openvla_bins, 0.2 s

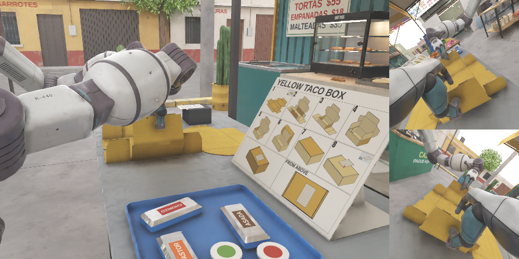R -122 -23 950, -7 87 49, -32 -49 81, 28, tips 23 24 138, 24 91 140, 9 54 90. L -210 -99 1203, 8 100 6, -32 -4 95, 27, tips 24 -25 138, 24 -90 139, 9 -54 90. Base. Camera 374, 0 -96 -28

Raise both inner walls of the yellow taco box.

121 116 144 140 127 131 28 129 133 127 129 123 126 128 129 126 135 127 108 115 129 123 33 128 125 127 128 130 127 128 127 126 128 128 128
